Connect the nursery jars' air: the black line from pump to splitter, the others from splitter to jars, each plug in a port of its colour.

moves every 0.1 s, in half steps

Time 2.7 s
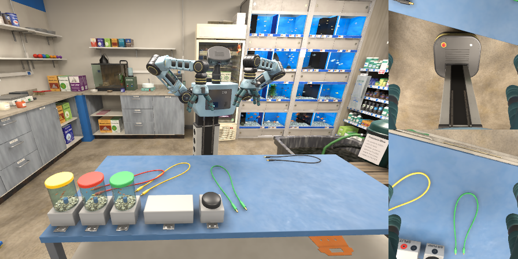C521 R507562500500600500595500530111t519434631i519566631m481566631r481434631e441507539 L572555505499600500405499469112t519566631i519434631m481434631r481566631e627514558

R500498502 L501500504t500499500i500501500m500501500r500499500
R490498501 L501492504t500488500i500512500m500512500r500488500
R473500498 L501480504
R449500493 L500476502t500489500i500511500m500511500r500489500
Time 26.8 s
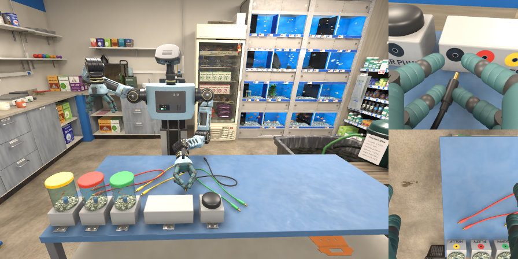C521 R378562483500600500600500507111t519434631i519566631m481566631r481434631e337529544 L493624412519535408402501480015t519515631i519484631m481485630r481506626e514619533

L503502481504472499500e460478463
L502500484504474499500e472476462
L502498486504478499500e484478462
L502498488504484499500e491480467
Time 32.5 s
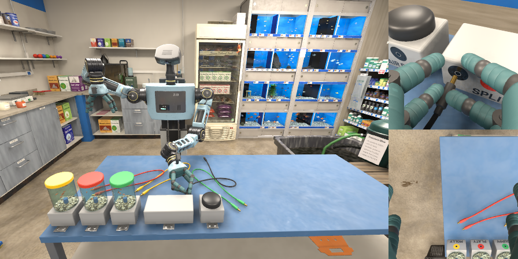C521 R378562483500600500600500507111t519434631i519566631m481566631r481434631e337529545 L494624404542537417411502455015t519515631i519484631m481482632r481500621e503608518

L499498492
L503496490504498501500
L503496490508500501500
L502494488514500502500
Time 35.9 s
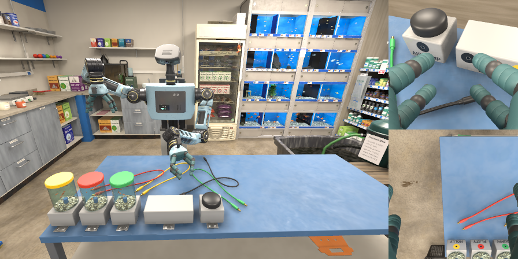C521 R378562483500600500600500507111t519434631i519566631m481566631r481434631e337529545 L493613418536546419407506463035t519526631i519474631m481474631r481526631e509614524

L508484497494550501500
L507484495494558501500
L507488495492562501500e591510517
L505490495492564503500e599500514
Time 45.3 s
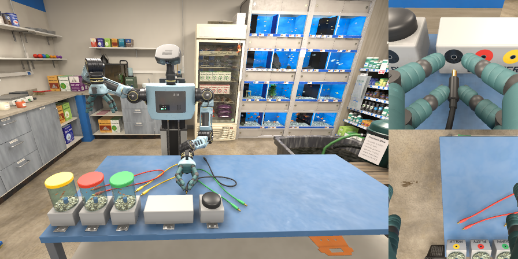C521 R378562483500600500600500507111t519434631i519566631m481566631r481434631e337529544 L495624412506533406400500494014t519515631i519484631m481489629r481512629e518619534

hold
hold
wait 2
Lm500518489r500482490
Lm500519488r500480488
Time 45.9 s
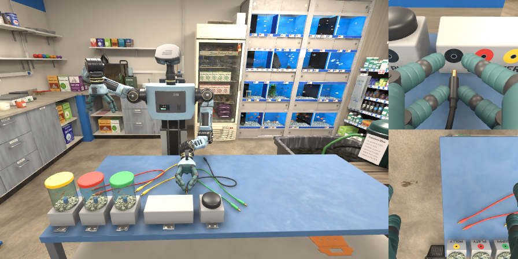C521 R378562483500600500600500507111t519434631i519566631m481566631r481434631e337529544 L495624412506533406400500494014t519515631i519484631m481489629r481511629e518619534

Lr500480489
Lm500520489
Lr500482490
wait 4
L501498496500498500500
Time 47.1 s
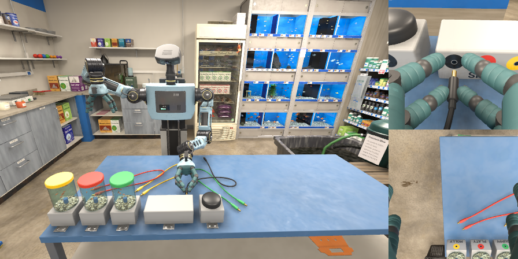C521 R378562483500600500600500507111t519434631i519566631m481566631r481434631e337529544 L494624408509533406400500491014t519515631i519484631m481489629r481511628e516618531

L503498481
L502496484
L502498488
L502498488
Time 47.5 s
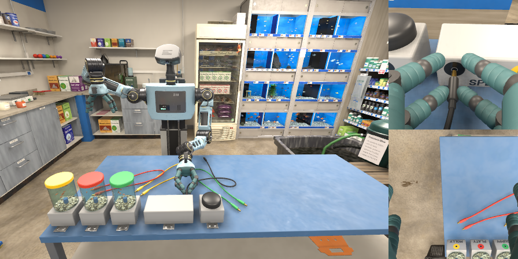C521 R378562483500600500600500507111t519434631i519566631m481566631r481434631e337529544 L495624405510533406401500490014t519515631i519484631m481489629r481511628e516617528

L503498490
L503498490
L503498490502500500500
L502498488
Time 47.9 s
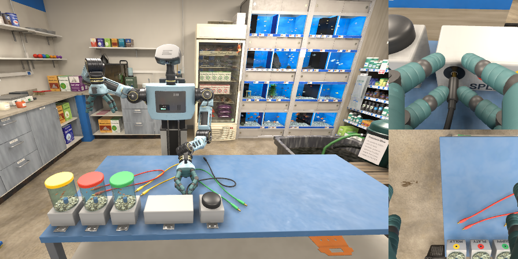C521 R378562484500600500600500507111t519434631i519566631m481566631r481434631e337529544 L495624404510534406401500490014t519515631i519484631m481489629r481511628e515616527

L502498484
L503498481
L504500483
L504500485
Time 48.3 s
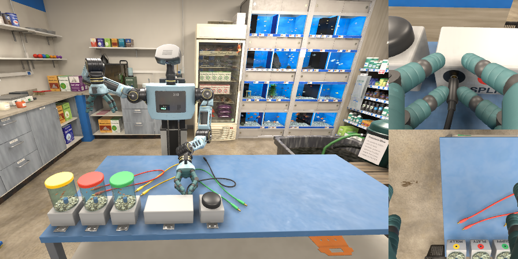C521 R378562484500600500600500507111t519434631i519566631m481566631r481434631e338529544 L495624402510535407401501490014t519515631i519484631m481489628r481511627e515615525

L503498490
hold
hold
L502498500m500516493r500487494
L503498506500500500500m500506498r500495498
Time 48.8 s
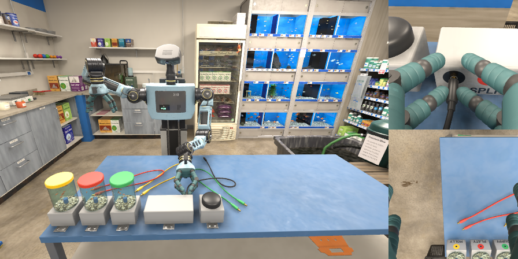C521 R378562484500600500600500507111t519434631i519566631m481566631r481434631e338529544 L495624402510535407401501490014t519515631i519484631m481488628r481510627e515615525

L501498506t500501500i500499500m500499500r500501500
L501498506t500504500i500496500m500497500r500503500
L502498512498502500500
L501500518496506501500r500502500
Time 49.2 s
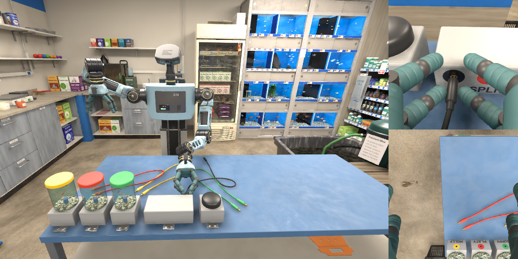C521 R378562483500600500600500507111t519434631i519566631m481566631r481434631e337529544 L495624403510535407401501490020t519518631i519482631m481485629r481513627e515615525

L501502524494508501500r500499500
L501502524r500499500
L503500518496506501500
L502500512
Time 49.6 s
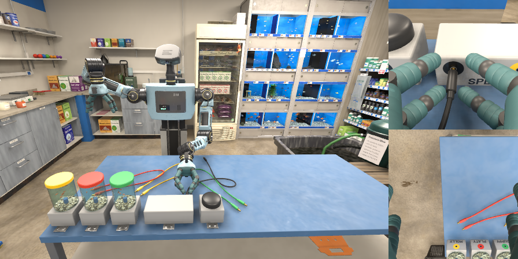C521 R378562483500600500600500507111t519434631i519566631m481566631r481434631e337529544 L495624406507533406400500493022t519519631i519481631m481485629r481513627e517617529

Lt500501500m500499500r500502501
Lm500497501r500505502
Lm500496502r500506503
hold
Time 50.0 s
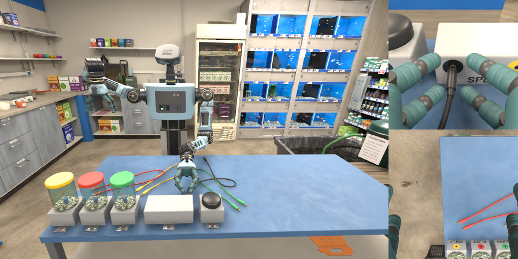C521 R378562483500600500600500507111t519434631i519566631m481566631r481434631e337529544 L495624407505532406400500494023t519520631i519481631m481483630r481516629e518618530

Lr500504502
hold
hold
L504500501m500499500
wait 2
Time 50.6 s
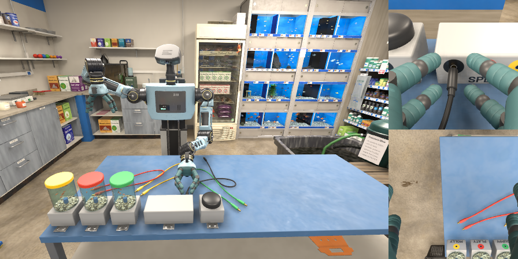C521 R378562483500600500600500507111t519434631i519566631m481566631r481434631e337529545 L495624407505532406400500494023t519520631i519481631m481480631r481520631e518618530

hold
L502498502
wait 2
Lm500517497r500482496
Lm500525489r500474489
Lm500525488r500475488
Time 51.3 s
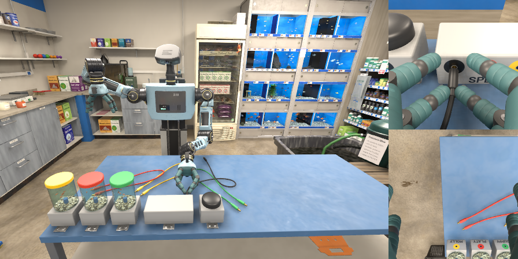C521 R378562483500600500600500507111t519434631i519566631m481566631r481434631e337529544 L495624406505532406400500494023t519520631i519481631m481490629r481509629e518618530

Lm500524486r500476486
Lm500524486r500477485
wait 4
L500498498
L499496492
L499496482
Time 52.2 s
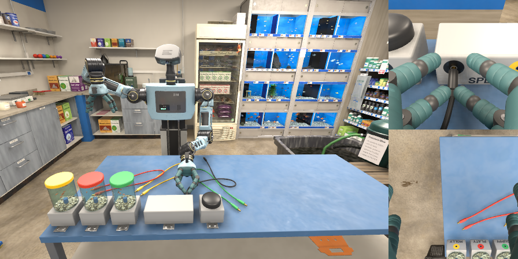C521 R378562484500600500600500507111t519434631i519566631m481566631r481434631e337530544 L495624406505533406400500494023t519520631i519481631m481490628r481508628e518617529

L502498471
L503498463
L504500457e499480464
L505502453
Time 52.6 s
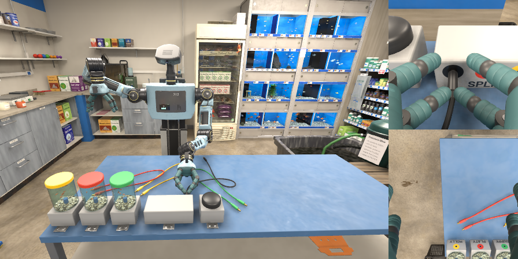C521 R378562485500600500600500507111t519434631i519566631m481566631r481434631e338529544 L495624404506533406400500494023t519520631i519481631m481491627r481508627e517616527

L505504451
L506502457
L507502461
L504502473
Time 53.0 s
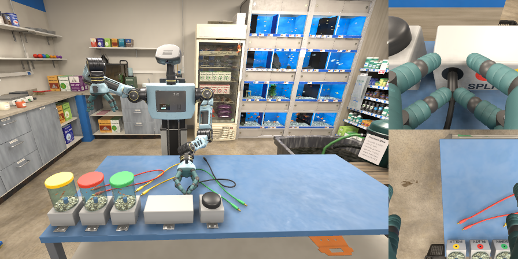C521 R378561486500600499600500507111t519434631i519566631m481566631r481434631e338529544 L495624404506535406400500494023t519520631i519481631m481491626r481508625e517615524

L504502487
L504500499
L503500508
L502500512
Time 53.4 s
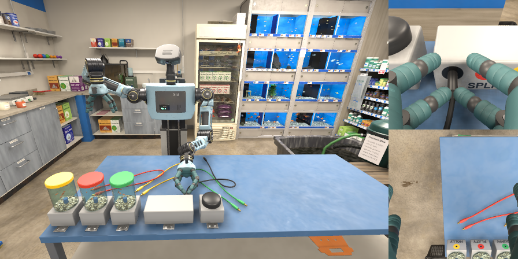C521 R378562483500600500600500506111t519434631i519566631m481566631r481434631e338529544 L495624404506534406400500494023t519520631i519481631m481491627r481508627e517616526

L502500512
hold
hold
hold
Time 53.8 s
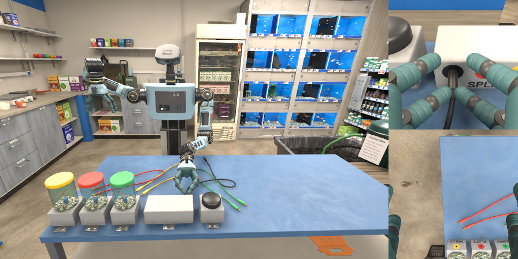C521 R378562483500600500600500507111t519434631i519566631m481566631r481434631e337529544 L495624405505532406400500494023t519520631i519481631m481491628r481508627e517617528

L501498508r500477485
hold
hold
L501498510t500504500i500495500m500502499r500498499
L500498512t500506500i500493500m500478503r500523504
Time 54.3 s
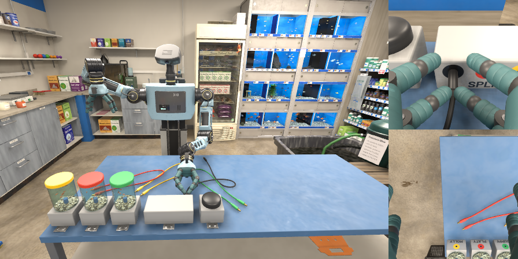C521 R378562483500600500600500507111t519434631i519566631m481566631r481434631e337530545 L495624405506532405400500494025t519521631i519480631m481491628r481509628e518617528

L501490520i500494500m500475503r500526504
L500480526
L501466536m500494501r500507501
L499452551m500502500r500497500e514510526
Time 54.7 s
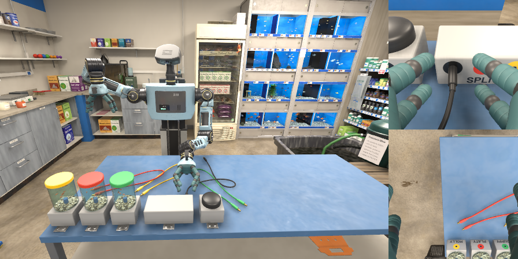C521 R378562484500600500600500507111t519434631i519566631m481566631r481434631e337529545 L494622409505532406400500494035t519526631i519474631m481469631r481532632e518618531

L498434571m500505500e517514536
L497422591e516516544
L497418604e513518551
L497420609e509516551
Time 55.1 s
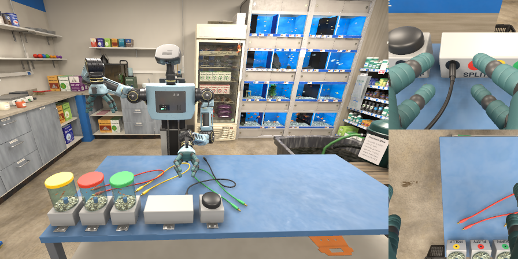C521 R378562483500600500600500507111t519434631i519566631m481566631r481434631e337529544 L494611421505532406400500495036t519526631i519474631m481473632r481527632e521621538

L496432602e505514548
L497444591e502512542
L498458573e501508534
L500470557
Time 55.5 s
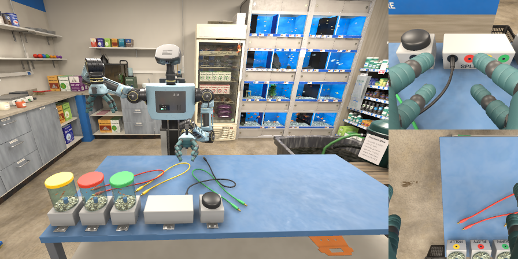C521 R378562483500600500600500507111t519434631i519566631m481566631r481434631e337529544 L493601436505532406400500495036t519526631i519474631m481473632r481527632e522623545

L501482536
hold
hold
hold
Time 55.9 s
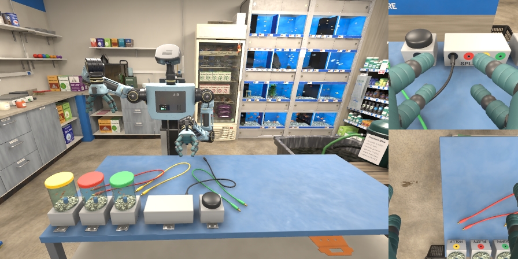C521 R378562483500600500600500507111t519434631i519566631m481566631r481434631e337529544 L493599440505532406400500495036t519526631i519474631m481473632r481527632e522623547

hold
R503494504 L503496504
R503484504e500486500 L503486504e500486500
R503468504e500470500 L503470504e500470500
R502450502e502452500 L502450502e499454496
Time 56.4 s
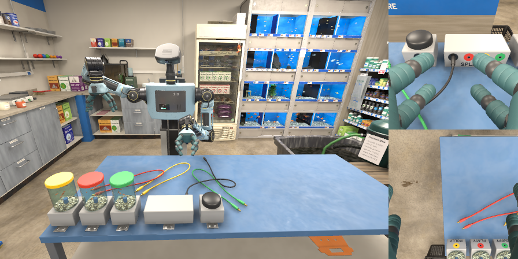C521 R378561483500600500600500507111t519434631i519566631m481566631r481434631e338528545 L493598440505532406400500494036t519526631i519474631m481473632r481527632e522622547

R502436502e504438499 L502436502e497446492
R502436502e502438500 L500434502e497444492
R503438504e502440500 L500438502e497444496
R503440504e500442500 L500440502e498444498
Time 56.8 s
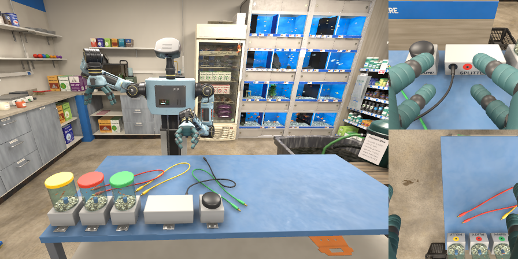C521 R378551483500600500600500507111t519434631i519566631m481566631r481434631e338518545 L492587440505532406400500494036t519526631i519474631m481473632r481527632e521613546

R502442502e500442500 L502442502e500444500
R502442502e500442500 L502442502e500442500
R502444502e500442500 L503444504e500442500
R503444504e500444500 L503444504e500442500
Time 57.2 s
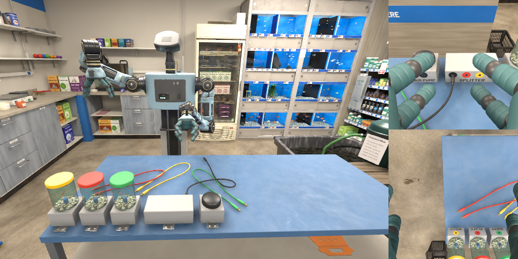C521 R378541483500600500600500507111t519434631i519566631m481566631r481434631e338509545 L492578440505532406400500494036t519526631i519474631m481473632r481527632e521604546

R503444504e500446500 L503446504e500444502
R503452504e498450498 L502452502e503444504
R502466502e496462499 L502466502e503454506
hold
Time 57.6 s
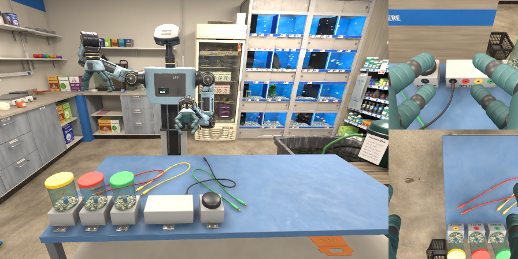C521 R378534483500600500600500507111t519434631i519566631m481566631r481434631e338501545 L492571440505532406400500494036t519526631i519474631m481473632r481527632e521595547

hold
hold
R503496504
hold
hold
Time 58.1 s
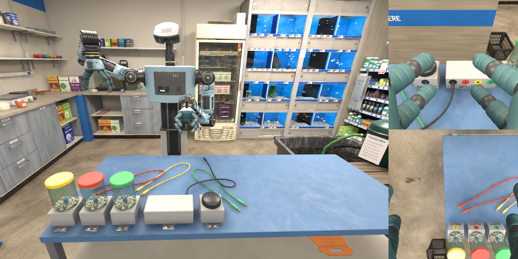C521 R378533483500600500600500507111t519434631i519566631m481566631r481434631e337500544 L492570440505532406400500494036t519526631i519474631m481473632r481527632e522594547

B500504496
B498515485
B497531469
B496545455
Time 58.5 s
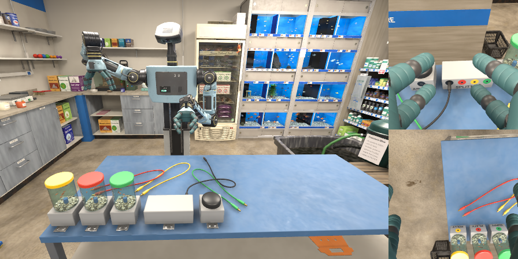C521 R379534489501600500600499500111t519434631i519566631m481566631r481434631e343500551 L491570439500533405400501501036t519526631i519474631m481473632r481527632e527594546

B496554447
B496557444
B496554446
B496545454
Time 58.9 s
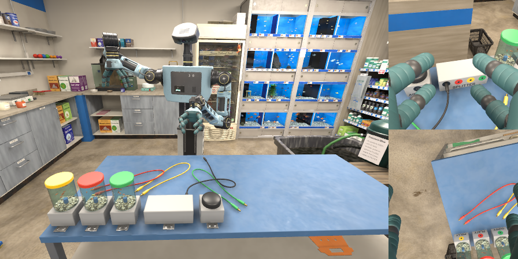C521 R392532505500600500599500486111t519434631i519566631m481566631r481434631e363500572 L496570439486532406401500515036t519526631i519474631m481473632r481527632e544594538

B497532467
R488502502 B499517483
B498509489
B494516482
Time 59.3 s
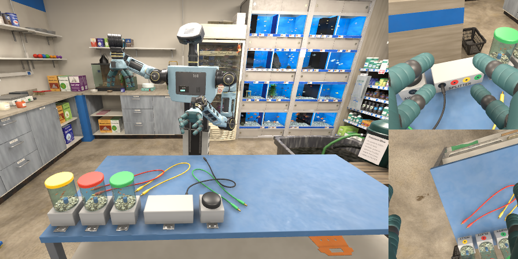C521 R396533510500600500598500480111t519434631i519566631m481566631r481434631e373500580 L495570437480532408402500521036t519526631i519474631m481473632r481527632e551594533

B488531466
B483544452
B481552444
B481554443
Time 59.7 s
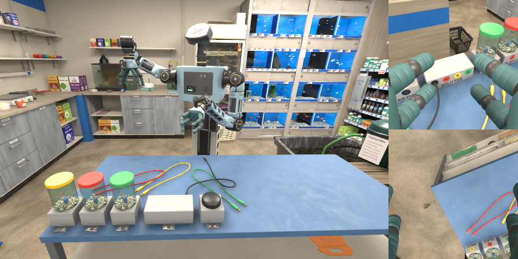C521 R408532530500600500594500465111t519434631i519566631m481566631r481434631e392500598 L496570443466532411407500536036t519526631i519474631m481473632r481527632e564594530

B482550447
B485540457
B490527471
B496511487
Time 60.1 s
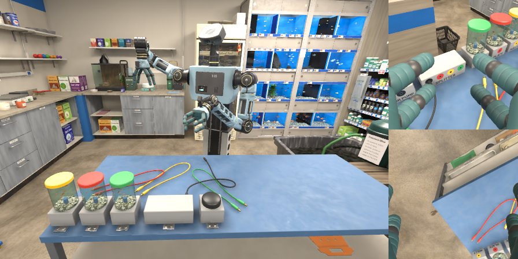C521 R420533541500600500589500455111t519434631i519566631m481566631r481434631e414500614 L497570445457532416411500546036t519526631i519474631m481473632r481527632e575594523

hold
hold
hold
hold
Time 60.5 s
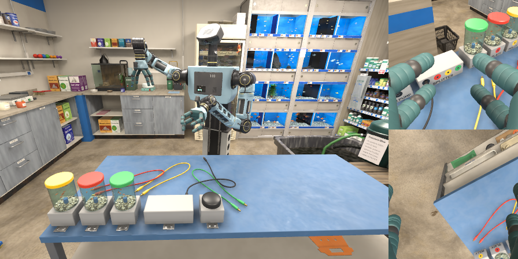C521 R417533541501600500589499455111t519434631i519566631m481566631r481434631e415500614 L494570445457533416411501546036t519526631i519474631m481473632r481527632e575594523

hold
hold
hold
hold
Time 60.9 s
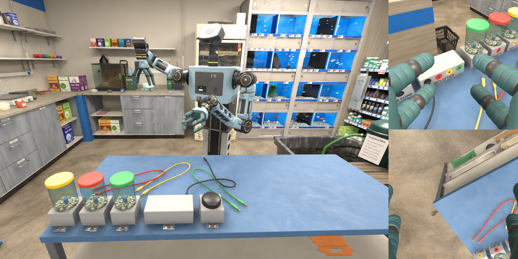C521 R419533541500600500589500455111t519434631i519566631m481566631r481434631e415500614 L496570445457532416411500546036t519526631i519474631m481473632r481527632e575594523

L508512513500506500500
L520526525500514500500
L536544543500528500500
L546556554500540500500
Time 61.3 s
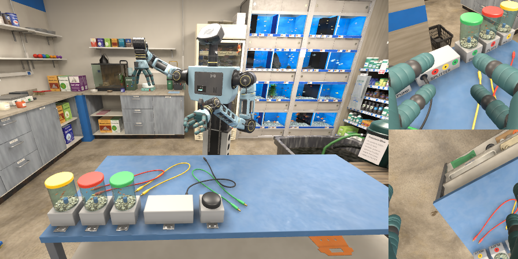C521 R418533541500600500589500455111t519434631i519566631m481566631r481434631e415500614 L498574450450532420416501553036t519526631i519474631m481473632r481527632e581594525

L548566564500552500500e669466508
L548570568500562500500e686440486
L544568566500568500500e686410457
L541562563500572500500e672382429
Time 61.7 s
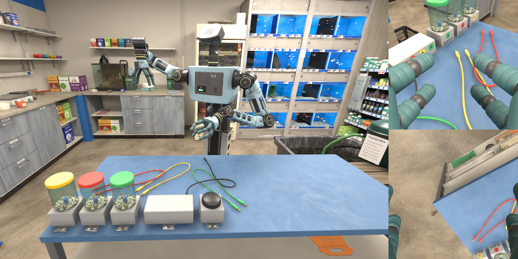C521 R418533541500600500589500455111t519434631i519566631m481566631r481434631e415500614 L504585460427532440437501578036t519526631i519474631m481473632r481527632e609587525

L536556555502572500500e647358400
L533552550502570500500e612342381
L529540536502558500500
L524530525502546500500
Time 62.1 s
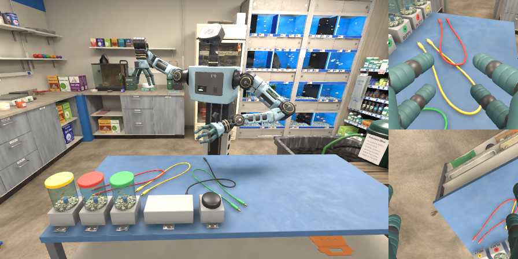C521 R419533541500600500589500455111t519434631i519566631m481566631r481434631e415500614 L508593469410532470469501595036t519526631i519474631m481473632r481527632e628566510

L521522517502536500500
L516520516500532500500
L518518512500528500500
L520520509500528500500
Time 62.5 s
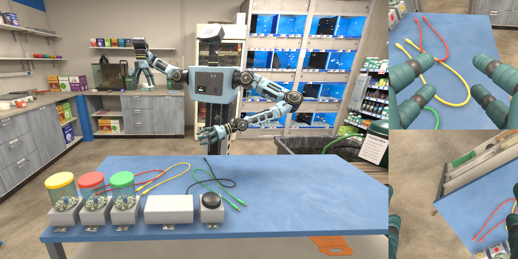C521 R418533541500600500589500455111t519434631i519566631m481566631r481434631e415500614 L509596472406532487486500599036t519526631i519474631m481473632r481527632e630550496

L521520509500530498500
L518520512500532498500
L516522516500536498500e477466465
L515526522500548498500e469480464
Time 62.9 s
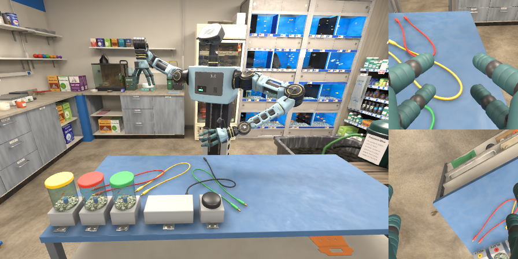C521 R419533541500600500589500455111t519434631i519566631m481566631r481434631e415500614 L512598473405531500500500600036t519526631i519474631m481473632r481527632e627540488

L516532528500558498500e460486459
L516536530499568496500e447494453
L516538530499572496500e436496449
L516538528499572496500
